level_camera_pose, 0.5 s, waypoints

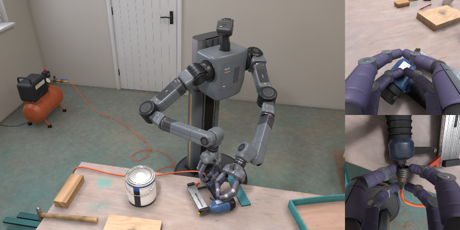R 179 1243 1280, -12 98 -16, -96 -16 -24, 21, tips 22 -19 175, 22 21 175, -22 11 175, -22 -14 175. L 226 1174 1078, -53 52 -66, -78 0 62, 0, tips 22 8 176, 22 -9 176, -22 -6 173, -22 11 175. Camera 2047, -1 54 84, 100 1 0
R545811570488598484404484476021t500500500i500500500m500500500r500500500 L556793520447552434422500562000t500500500i500500500m500500500r500500500

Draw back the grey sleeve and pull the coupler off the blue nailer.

R545811571487598488404485477007t500536480i500450469m500452466r500550464 L556797520447553434422500563000t500497499i500504498m500498502r500497500
